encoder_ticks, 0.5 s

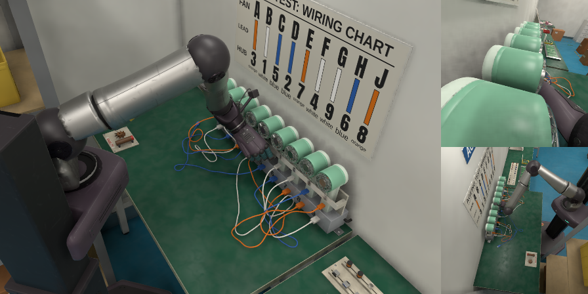R joints 57 70 36 89 77 -69 3, 463 -409 76, 34 -36 -87, -74 -68 -1, 2, tips 17 35 105, 19 58 108, 6 45 63, -11 43 56, -22 42 51. Torso joints 779. Base. Camera -459 -472 901, 73 17 -66, 24 -97 1
2693,2842,2453,3066,2922,1268,2082,2,17,35,105,19,58,108,6,45,63,-11,43,56,-22,42,51,779,0,0,2048

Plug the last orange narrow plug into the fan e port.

2693,2839,2453,3072,2920,1268,2087,0,20,47,98,22,42,98,6,45,63,-11,43,55,-21,42,51,779,0,0,2048
